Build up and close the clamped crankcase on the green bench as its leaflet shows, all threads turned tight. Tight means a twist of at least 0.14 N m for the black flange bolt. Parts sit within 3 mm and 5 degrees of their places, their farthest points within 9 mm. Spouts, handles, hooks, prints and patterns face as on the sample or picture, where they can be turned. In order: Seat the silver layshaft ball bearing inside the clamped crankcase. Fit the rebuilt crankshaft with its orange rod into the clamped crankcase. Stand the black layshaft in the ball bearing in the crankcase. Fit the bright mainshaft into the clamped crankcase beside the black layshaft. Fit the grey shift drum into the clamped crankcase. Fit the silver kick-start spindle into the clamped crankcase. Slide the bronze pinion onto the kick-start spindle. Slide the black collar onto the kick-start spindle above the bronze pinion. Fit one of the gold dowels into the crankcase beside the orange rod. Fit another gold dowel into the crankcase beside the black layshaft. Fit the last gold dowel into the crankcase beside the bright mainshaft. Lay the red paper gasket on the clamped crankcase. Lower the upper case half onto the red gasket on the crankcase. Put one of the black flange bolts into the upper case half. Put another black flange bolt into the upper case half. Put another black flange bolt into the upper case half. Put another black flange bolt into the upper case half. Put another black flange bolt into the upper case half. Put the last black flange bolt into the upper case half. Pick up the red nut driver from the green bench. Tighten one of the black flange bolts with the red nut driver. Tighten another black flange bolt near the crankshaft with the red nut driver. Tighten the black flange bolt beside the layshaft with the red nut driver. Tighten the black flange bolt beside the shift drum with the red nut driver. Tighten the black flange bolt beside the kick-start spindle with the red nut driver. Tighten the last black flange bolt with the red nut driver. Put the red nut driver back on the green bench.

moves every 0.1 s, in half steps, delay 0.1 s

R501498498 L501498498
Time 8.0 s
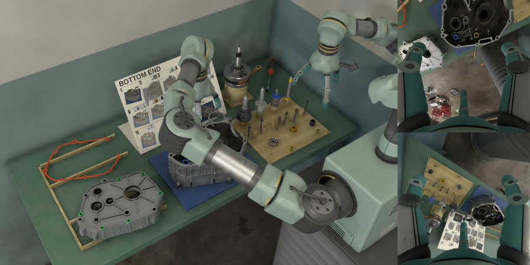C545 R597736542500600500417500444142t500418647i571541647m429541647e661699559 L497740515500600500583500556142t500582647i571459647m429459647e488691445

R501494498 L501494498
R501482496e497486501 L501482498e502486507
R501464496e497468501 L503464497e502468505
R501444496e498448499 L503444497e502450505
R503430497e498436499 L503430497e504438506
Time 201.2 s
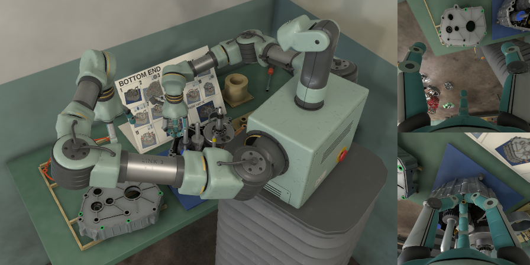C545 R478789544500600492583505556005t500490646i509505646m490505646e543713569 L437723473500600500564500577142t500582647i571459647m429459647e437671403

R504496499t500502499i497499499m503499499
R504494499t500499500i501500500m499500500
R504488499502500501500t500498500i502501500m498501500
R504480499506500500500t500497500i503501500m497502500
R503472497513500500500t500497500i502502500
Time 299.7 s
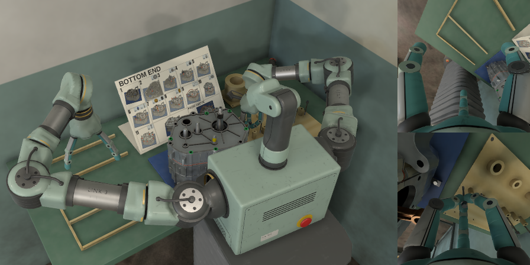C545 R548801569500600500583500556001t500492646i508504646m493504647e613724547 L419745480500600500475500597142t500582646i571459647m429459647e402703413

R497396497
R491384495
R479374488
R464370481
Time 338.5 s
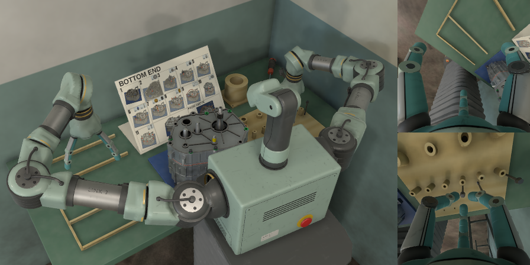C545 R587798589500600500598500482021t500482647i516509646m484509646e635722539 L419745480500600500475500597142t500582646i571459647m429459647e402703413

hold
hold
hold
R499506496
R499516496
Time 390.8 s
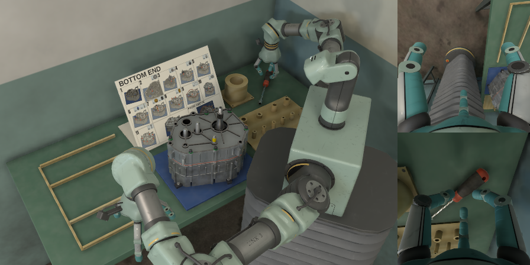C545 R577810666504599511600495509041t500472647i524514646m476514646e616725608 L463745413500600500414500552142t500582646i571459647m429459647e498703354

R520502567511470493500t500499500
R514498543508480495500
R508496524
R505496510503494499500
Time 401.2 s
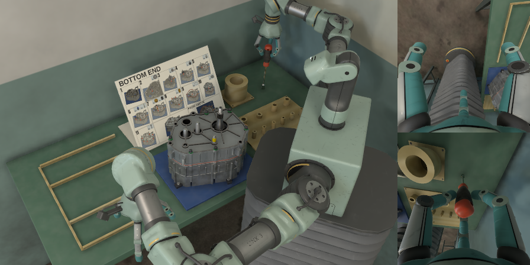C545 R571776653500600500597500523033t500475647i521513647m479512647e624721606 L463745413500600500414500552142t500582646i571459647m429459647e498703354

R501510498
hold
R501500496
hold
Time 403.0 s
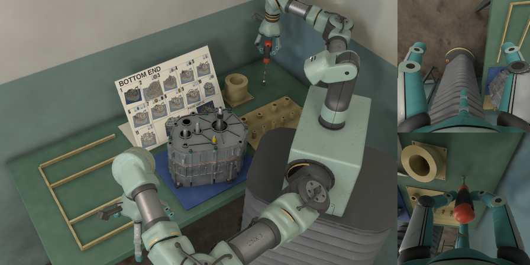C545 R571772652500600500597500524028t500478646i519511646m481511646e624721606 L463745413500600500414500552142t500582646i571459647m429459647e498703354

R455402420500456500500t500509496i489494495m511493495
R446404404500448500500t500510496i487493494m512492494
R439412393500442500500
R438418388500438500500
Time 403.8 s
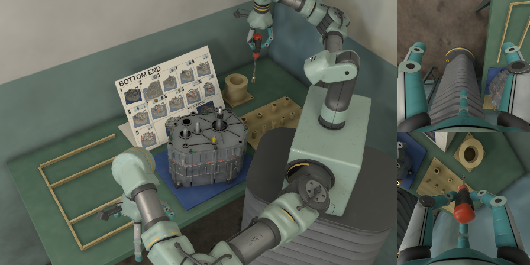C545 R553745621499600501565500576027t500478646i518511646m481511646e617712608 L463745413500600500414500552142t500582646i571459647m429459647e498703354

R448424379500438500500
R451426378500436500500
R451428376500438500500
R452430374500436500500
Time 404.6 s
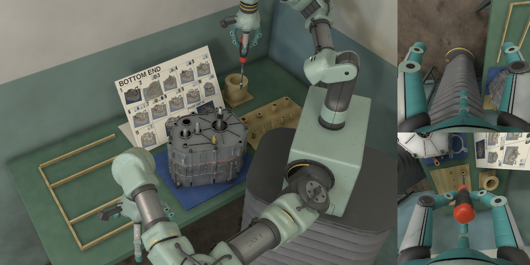C545 R537725585499600501507499600027t500478646i518511646m481511646e600696606 L463745413500600500414500552142t500582646i571459647m429459647e498703354

R446484374499440502500
R448502385497446501500
R462516416497460501500
R479524448
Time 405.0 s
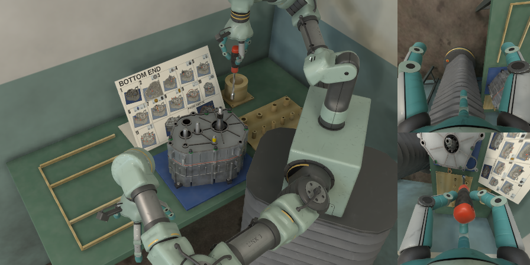C545 R528723564499600501472498596027t500478646i519510646m482511646e582690602 L463745413500600500414500552142t500582646i571459647m429459647e498703354

R492520476
R499512491500496500500
R503504499500498500500
hold
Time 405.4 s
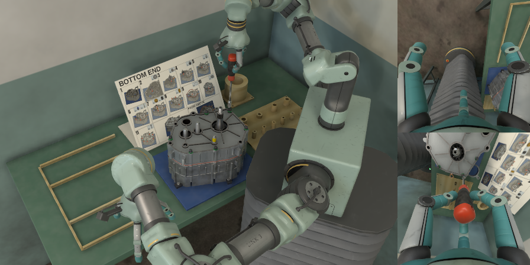C545 R527726561499600501468499595027t500478646i519510646m482511646e579691602 L463745413500600500414500552142t500582646i571459647m429459647e498703354

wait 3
R503498499
hold
R503500499500498500500
R503502497500496500500
R504504495500492500500
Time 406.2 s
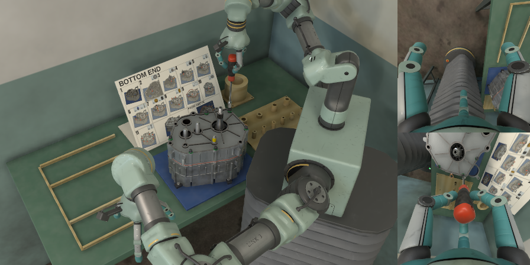C545 R527726561499600501467499595027t500478646i519510646m482511646e579691602 L463745413500600500414500552142t500582646i571459647m429459647e498703354

R504506495500492500500
R504506495499492502500
R503506497
R505504498
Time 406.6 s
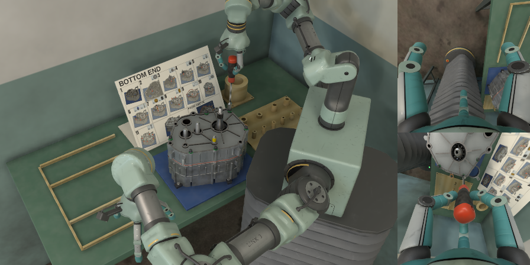C545 R527727560498600501464499593027t500478646i519510646m482511646e579692602 L463745413500600500414500552142t500582646i571459647m429459647e498703354

R504502499
R504502499500506500500
R503502499500518500500
R502504501500510500500t500511495i488493494m512492494
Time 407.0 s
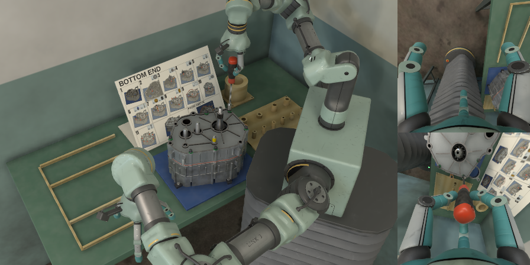C545 R527728560498600500464499593027t500478646i519510646m482511646e579692603 L463745413500600500414500552142t500582646i571459647m429459647e498703354

R502504501500486500500
R502506501500474500500
R502506501500486500500
R504508501501502498500
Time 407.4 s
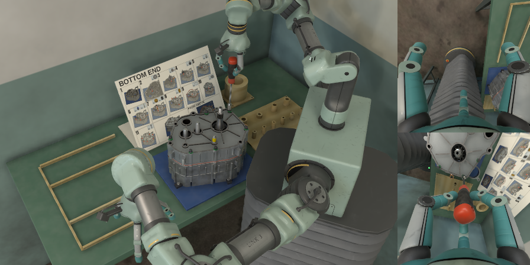C545 R527728560498600500460499592027t500478646i519511646m482511646e579692603 L463745413500600500414500552142t500582646i571459647m429459647e498703354

R502498501500502500500
hold
hold
hold
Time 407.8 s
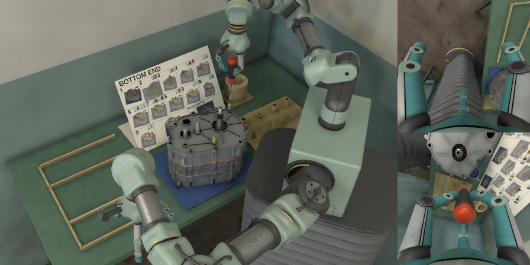C545 R527728560498600501461499592027t500478646i519511646m482511646e579692602 L463746413500600500414500552142t500582646i571459647m429459647e498703354

hold
hold
R504494499
R504492501499500497500
R504488501
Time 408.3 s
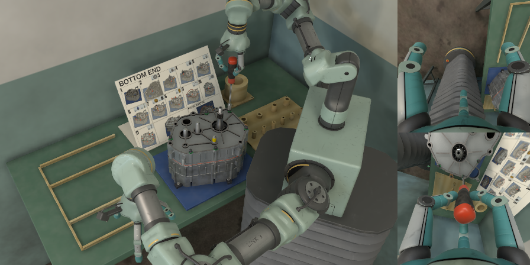C545 R527728560498600500460499592027t500478646i519511646m482511646e579692602 L463745413500600500414500552142t500582646i571459647m429459647e498703354

R503486499499500496500
R503488499
hold
hold
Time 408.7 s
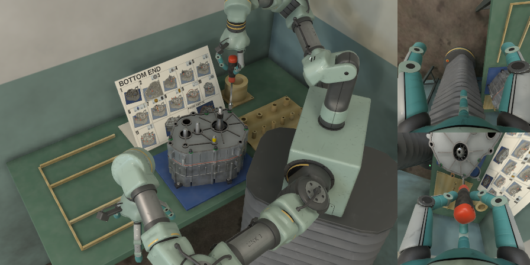C545 R527727560500600500460500592027t500478646i518511646m482511646e579691602 L463745413500600500414500552142t500582646i571459647m429459647e498703354

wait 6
R504498501
hold
hold
hold
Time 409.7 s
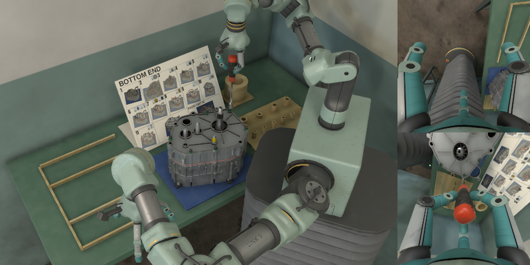C545 R527727560500600500460500592027t500478646i518511646m482511646e579691602 L463745413500600500414500552142t500582646i571459647m429459647e498703354

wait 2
R502500501
R499504502
R499506502
R499506502
R502504501
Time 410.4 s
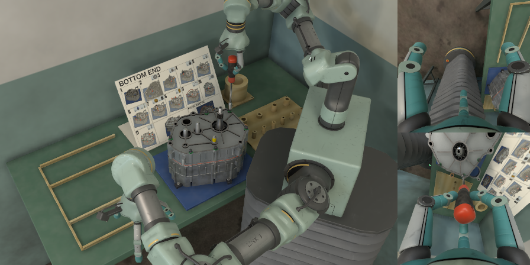C545 R527728560500600500460500592027t500478646i518511646m482511646e579691602 L463745413500600500414500552142t500582646i571459647m429459647e498703354

R502504501i489492495
hold
R503502499500506500500
R503502499500518500500
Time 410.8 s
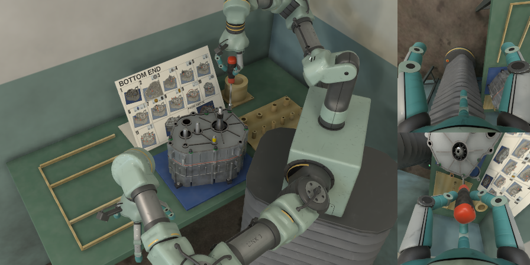C545 R526729561500600500460500592027t500478646i519511646m482511646e579692602 L463745413500600500414500552142t500582646i571459647m429459647e498703354

R503502499500510500500
R503502499500486500500
R502502501500474500500
R502502501500486500500
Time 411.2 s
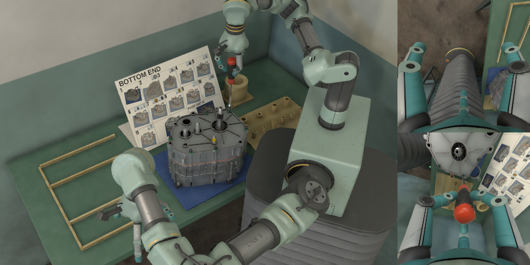C545 R526729560500600500459500591027t500478646i519511646m482511646e579692602 L463745413500600500414500552142t500582646i571459647m429459647e498703354

R502500501500502500500
R503500499
hold
hold
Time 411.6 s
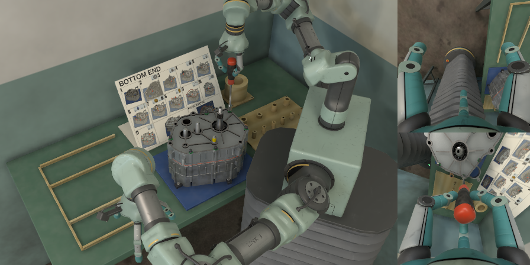C545 R526730560500600500460500592027t500478646i519511646m482511646e578692602 L463745413500600500414500552142t500582646i571459647m429459647e498703354

hold
hold
R504498501500546500500
R504498501500592500500
R506498502499632502500
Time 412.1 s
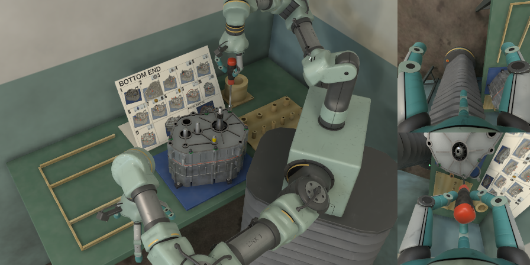C545 R526730560500600500469500595027t500478646i519511646m482511646e578693603 L463745413500600500414500552142t500582646i571459647m429459647e498703354

R504498501499648502500
R504496501499652502500
R504496501500654500500
R504496501500654500500
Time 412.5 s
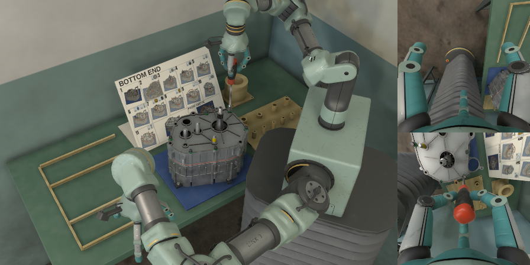C545 R527730561500600500544500590027t500478646i519510646m482511646e577696603 L463745413500600500414500552142t500582646i571459647m429459647e498703354

R504498499500654500500e482524502
R504498499500654500500
R503498499500654500500e487518502
R503496499500654500500e494504500
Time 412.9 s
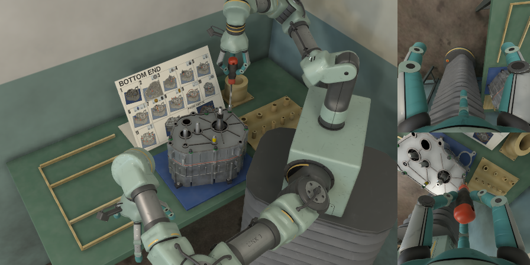C545 R527730561500600500592500538027t500478646i519510646m482511646e576698603 L463745413500600500414500552142t500582646i571459647m429459647e498703354

R503496499499654502500
R503496499499654502500e498500499
R503498499499654502500e498500499
R503498499500656500500
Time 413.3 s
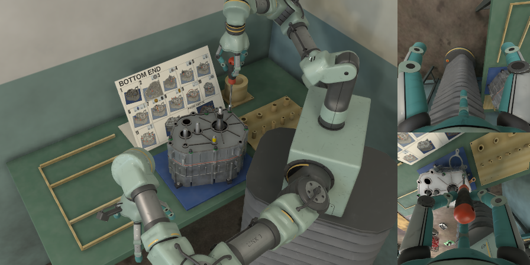C545 R527730561500600500586500449027t500478646i519510646m482511646e575699604 L463745413500600500414500552142t500582646i571459647m429459647e498703354

R503498499500656500500t500510496i488493495e498498499
R503498499500656500500
R503496499499654502500e500498500
R503496499499654502500e500498500
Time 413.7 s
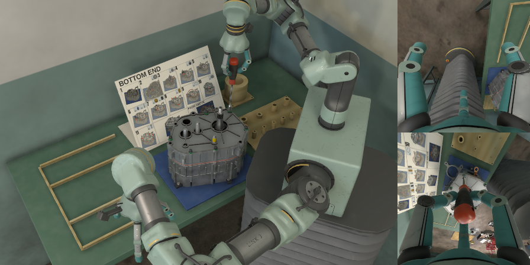C545 R527730561500600500530500405027t500478646i519511646m482511646e575699603 L463745413500600500414500552142t500582646i571459647m429459647e498703354

R502498501499654502500
R502498501500654500500e500498500
R502498501500654500500
R503496499500654500500
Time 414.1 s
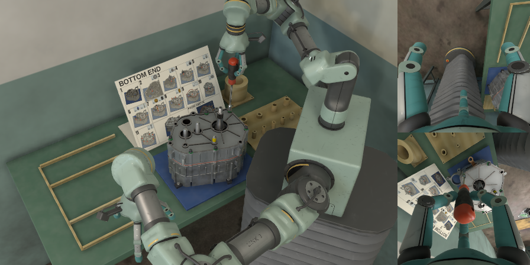C545 R527730561500600500441500419027t500478646i519510646m482511646e575699604 L463745413500600500414500552142t500582646i571459647m429459647e498703354

R503498499499648502500t500508497i491495496m509493496
R503498499499610502500t500503499i497498499m503498499
Rt500499500i501500500m499500500
R503498499500528500500t500498500i502501500m498501500
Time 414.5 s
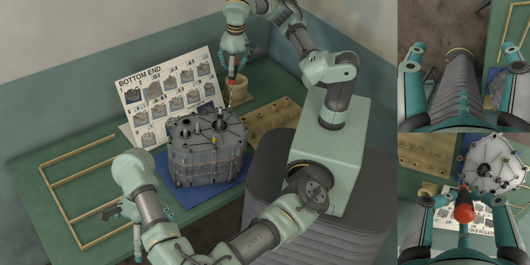C545 R527730561500600500404500473028t500478646i519511646m481511646e573701604 L463745413500600500414500552142t500582646i571459647m429459647e498703354

Rt500497500i503502500m497502500
R502498501
hold
Rt500499500i501501500m499501500
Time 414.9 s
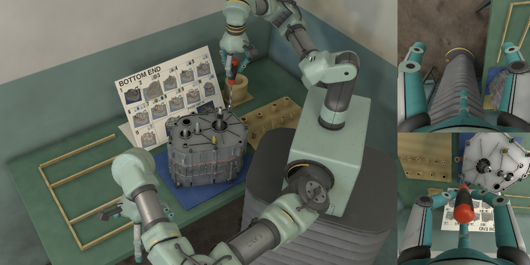C545 R527730561500600500401500485035t500475646i522512646m478513647e573702604 L463745413500600500414500552142t500582646i571459647m429459647e498703354

R504498501500492500500
R504498499500450500500t500499500m499500500
R504498499500402500500m499500500
R503498499500362500500
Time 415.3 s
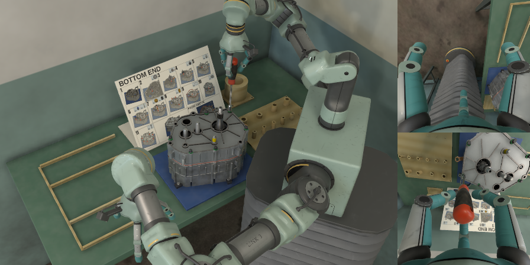C545 R527730561500600500404500474037t500473646i523513647m477513647e574701604 L463745413500600500414500552142t500582646i571459647m429459647e498703354

R503498499500344500500
R503498499500336500500
R503498499500334500500
R502498501500332500500
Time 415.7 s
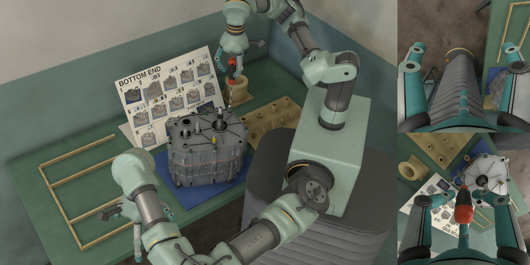C545 R527730561500600500454500411037t500473646i523513647m477513647e576697603 L463745413500600500414500552142t500582646i571459647m429459647e498703354

R502498501500332500500
R502496501500334500500
R503496499500334500500
R503498499500334500500
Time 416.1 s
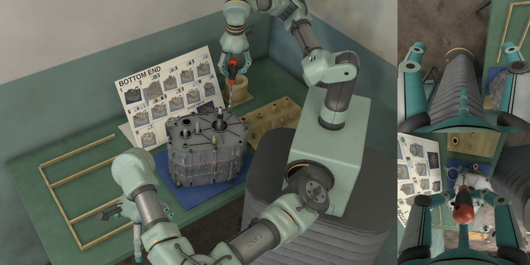C545 R527730561500600500530500405037t500473646i523513647m477513647e578694603 L463745413500600500414500552142t500582646i571459647m429459647e498703354

R503498499500332500500
R504498499500332500500
R504498499500332500500
R502498501500332500500
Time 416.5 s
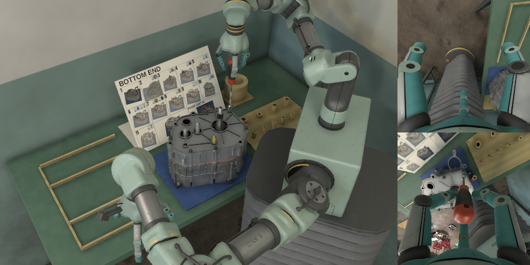C545 R527730561501600500593500464037t500473646i523513647m477513647e580691602 L463745413500600500414500552142t500582646i571459647m429459647e498703354

R502498501500332500500
R502498501500332500500
R503498499500334500500
R503498499499334502500
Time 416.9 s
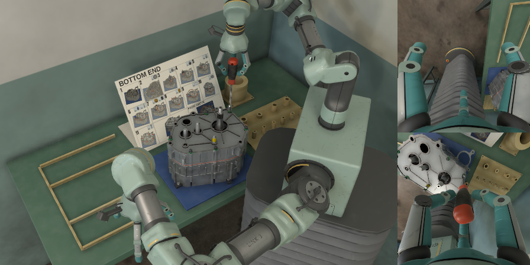C545 R527730561501600500580499560037t500473646i523513647m477513647e581688602 L463745413500600500414500552142t500582646i571459647m429459647e498703354

R504498499500334500500
R504498499500332500500
R502496501500332500500
R502498501500332500500
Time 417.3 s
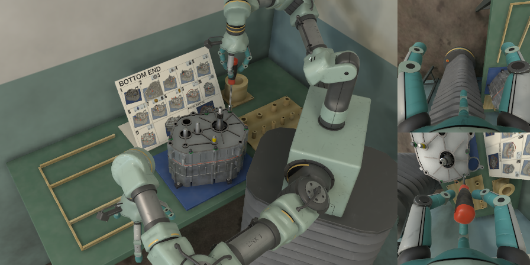C545 R527730561500600500504500600037t500473646i523513647m477513647e583687601 L463745413500600500414500552142t500582646i571459647m429459647e498703354

R502498501500332500500
R502498501500332500500
R503498499500342500500t500504500i497498500m504498500
R503496499500382500500t500505500i496498500
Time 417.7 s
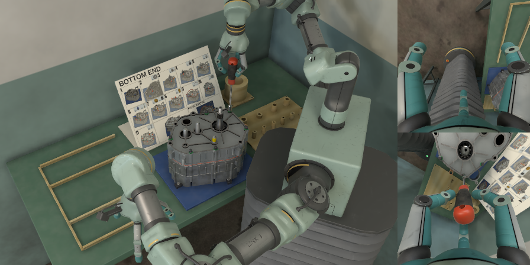C545 R527730561500600500424500565037t500473646i523513647m477513647e583685601 L463745413500600500414500552142t500582646i571459647m429459647e498703354

Ri496498500m504497500
R503498499500470500500t500505500i496498500m504498500
Rt500503499i495497498m505497498
Rt500507497i490494495m510495495
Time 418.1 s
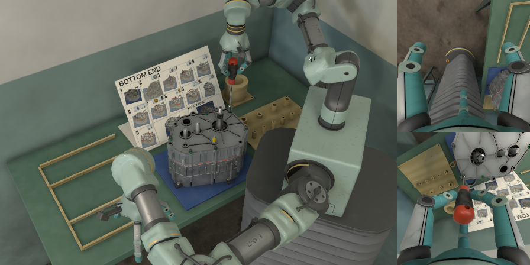C545 R527730561500600500405500531030t500477647i520512647m480511647e584685600 L463745413500600500414500552142t500582646i571459647m429459647e498703354

Rt500510495i487492492m514492492
Ri487492493
Ri488493494m513493494
Rt500509496m513494494
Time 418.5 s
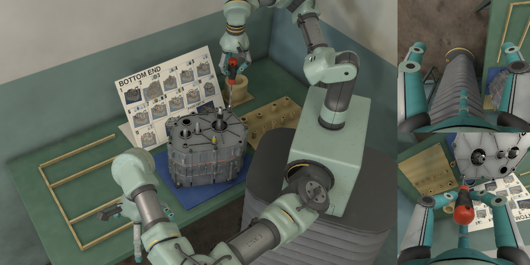C545 R527730561500600500405500530027t500479646i519511646m481510646e584685600 L463745413500600500414500552142t500582646i571459647m429459647e498703354

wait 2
R502496501500550500500
R502496501500598500500e496500499
R504496501500640500500
R504498499500656500500
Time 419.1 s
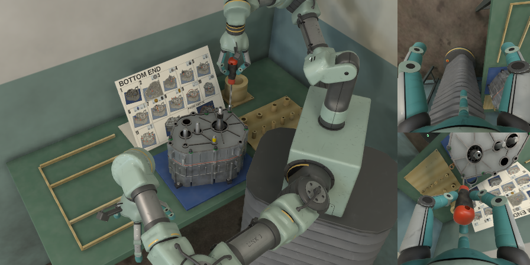C545 R527730561500600500417500555027t500479646i519511646m481511646e583685601 L463745413500600500414500552142t500582646i571459647m429459647e498703354

R504496499500662500500
R503496499500664500500
R502496501500666500500
R502498501500666500500
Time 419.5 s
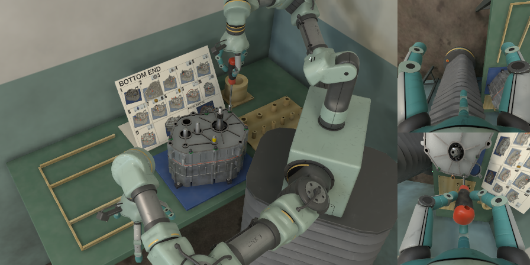C545 R527730561500600500488500599027t500479646i519511646m481511646e583686601 L463745413500600500414500552142t500582646i571459647m429459647e498703354

R503496499499666502500
R503496499500666500500
R503496499500666500500
R503496499500666500500
